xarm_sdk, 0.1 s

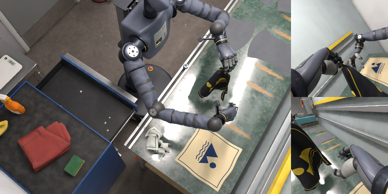R 633 -120 245, -38 55 -75, 78 62 6, 43, tips 15 19 124, 21 76 125, 4 78 125, -12 77 122, -27 79 109. L 534 -11 388, 50 -40 -77, -60 48 -64, 0, tips 14 -54 118, 23 -60 125, 4 -57 125, -12 -53 121, -27 -55 109. Base. Camera 573 -770 1581, -23 31 -92, 82 57 -2
right.set_servo_cartesian([632.7, -119.5, 245.1, 175.6, -41.6, 131.2])
right.set_gripper_position(384)
right.move_thumb(15.4, 18.6, 124.4)
right.move_index(21.2, 76.4, 125.4)
right.move_middle(4.1, 77.5, 125.3)
right.move_ring(-12.3, 77.1, 121.6)
right.move_little(-27.3, 79.0, 109.0)
left.set_servo_cartesian([534.4, -11.2, 388.0, -140.0, 0.0, -128.7])
left.set_gripper_position(0)
left.move_thumb(13.6, -54.1, 118.0)
left.move_index(23.2, -60.0, 125.5)
left.move_middle(3.6, -56.8, 125.1)
left.move_ring(-12.3, -52.9, 121.4)
left.move_little(-27.0, -54.9, 109.3)
base.move(0.0, 0.0, 0.0)

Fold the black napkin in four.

right.set_servo_cartesian([631.1, -92.3, 234.5, 178.6, -46.2, 130.6])
right.set_gripper_position(321)
right.move_thumb(15.4, 21.2, 123.9)
right.move_index(21.3, 74.0, 125.4)
right.move_middle(3.9, 74.5, 125.3)
right.move_ring(-12.3, 75.6, 121.6)
right.move_little(-27.2, 77.6, 109.0)
left.set_servo_cartesian([534.2, -11.3, 388.0, -140.0, 0.1, -128.8])
left.move_thumb(20.6, -77.4, 102.2)
left.move_index(19.9, -36.1, 115.0)
left.move_middle(4.7, -45.8, 119.4)
left.move_ring(-12.3, -53.3, 121.4)
left.move_little(-27.1, -55.3, 109.3)
base.move(0.1, 0.0, 0.0)
